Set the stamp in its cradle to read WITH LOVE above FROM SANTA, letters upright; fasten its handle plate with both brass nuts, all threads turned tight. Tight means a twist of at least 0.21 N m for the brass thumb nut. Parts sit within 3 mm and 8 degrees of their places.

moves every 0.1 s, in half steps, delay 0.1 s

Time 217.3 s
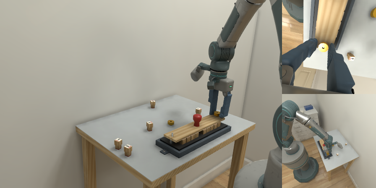C520 R575612498501600500430501572035e585480432

R494496482500386503500
R497498482500386500500
R501498482500386500500
R504498482500386500500
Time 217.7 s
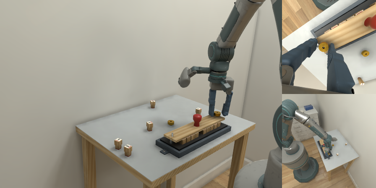C520 R573612495501600500400501497035e585479430

R508498484498386501500
R511498484498386501500
R513496488500386500500
R514496489500386500500
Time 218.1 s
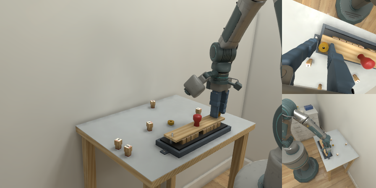C520 R575612492500600499435500424035e586478429

R515498494500386500500
R518498497500386500500
R517498500502386499500
R514498502500386497500
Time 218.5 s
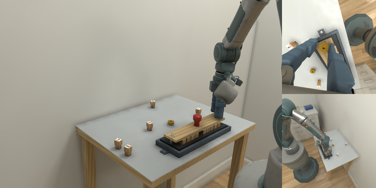C520 R578612491500600499513499401035e587477428

R514498505499386498500
R512496509500390500500
R507496510500404500500
R499498508502426499500
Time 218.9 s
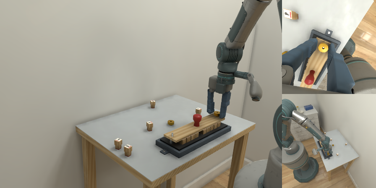C520 R581612493500600499581499442035e588478429

R496498505502458499500
R497498500500486500465
R500498497500498500500
R500498497
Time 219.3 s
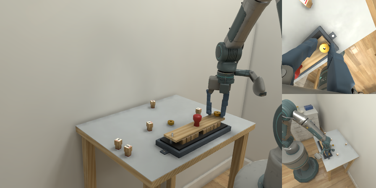C520 R581612494501600499597499474034e588478430

hold
R500498497500506500500
R499498496501528502500
R498498491501556502500
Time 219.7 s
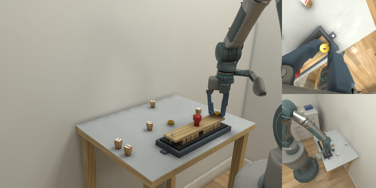C520 R580612494501600499596499473025e588478430

R496498491500586500500
R492498489500604500500
R490498490500612500500
R490498493500614500500
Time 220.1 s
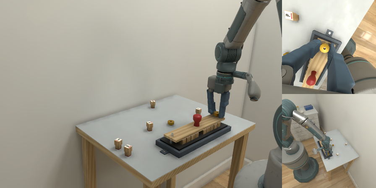C520 R580612493501600499567499426025e588478429

R488498497500614500500
R486498498501614502500
R488498501501614502500
R488498504501614502500
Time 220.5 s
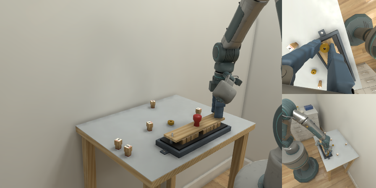C520 R577612492501600499490499401025e587478429

R490498507502614499500
R492498509502614499500
R493498510503614500500
R497498512503614500500
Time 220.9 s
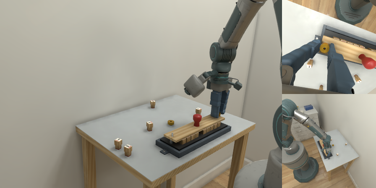C520 R575612493501600498420500440025e586479430

R500498513503614500500
R502498513502614499500
R504498512502614499500
R507498512503614498500
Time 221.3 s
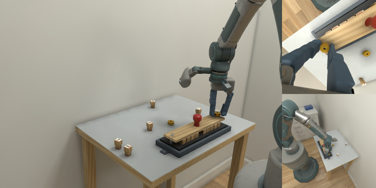C520 R574612496500600498402500519025e586480432

R510498510503614498500
R512498509502614499500
R514498505500614497500
R515498504500614497500
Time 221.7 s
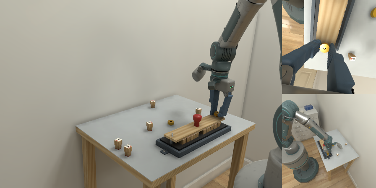C520 R576612498500600499449500586025e586480432

R514498499500614497500
R515498496500614497500
R514498495499614498500
R514498492499610498500
